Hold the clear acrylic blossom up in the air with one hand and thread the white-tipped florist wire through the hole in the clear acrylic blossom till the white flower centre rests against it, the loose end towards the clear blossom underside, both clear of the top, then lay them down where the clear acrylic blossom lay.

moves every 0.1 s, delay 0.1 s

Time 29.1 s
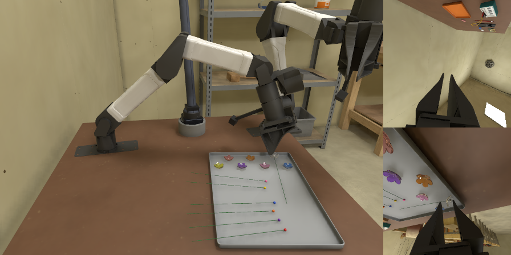C526 R563609429533590473534515593025 L583542384445507417583498444015

R498499503
R497493504
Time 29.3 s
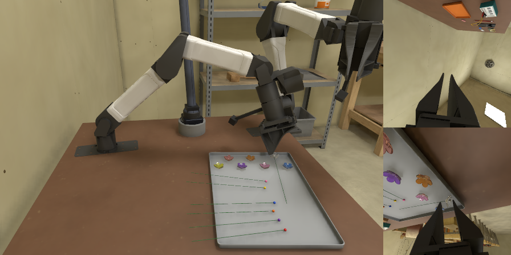C526 R563609429533590473534515593025 L583542384445507417583498444015

R495482506500500500500
R493469508
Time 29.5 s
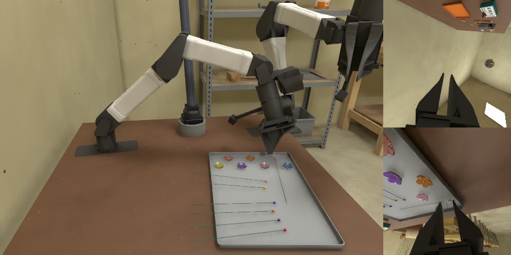C526 R562608429532591473534516593025 L583542384445507417583498444015

R491454510500500498500
R491447510
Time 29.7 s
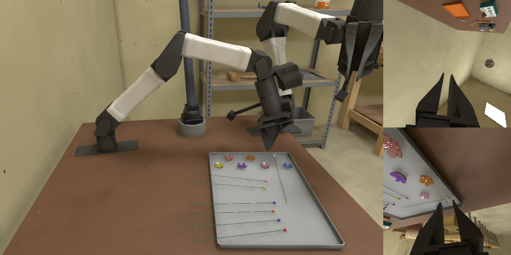C526 R561604431532591473534516593025 L583542384445507417583498444015

R491453508
R493467506
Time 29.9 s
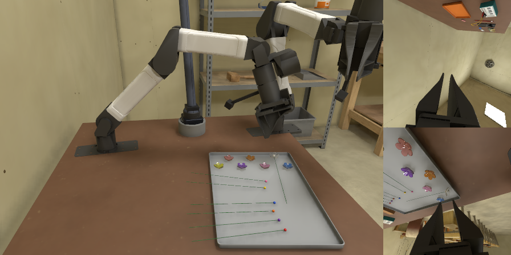C526 R559592433533590473534515593025 L583542384445507417583498444015

R495483504
R498492502
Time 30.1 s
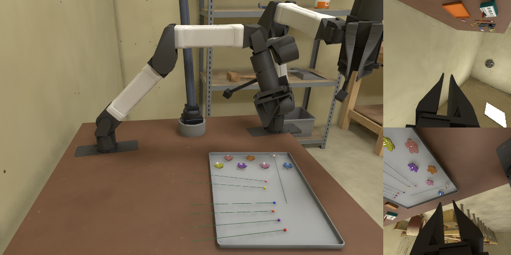C526 R557587434533590473534515593025 L583542384445507417583498444015

hold
hold
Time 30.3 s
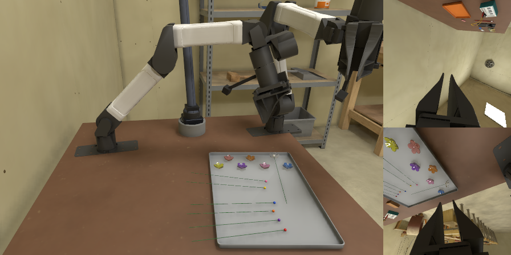C526 R557586434533590473534515593025 L583542384445507417583498444015

hold
hold
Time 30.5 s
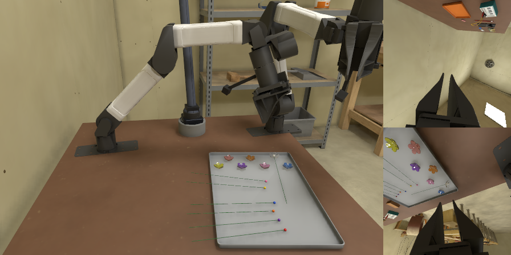C526 R557586434533590473534515593025 L583542384445507417583498444015

hold
hold
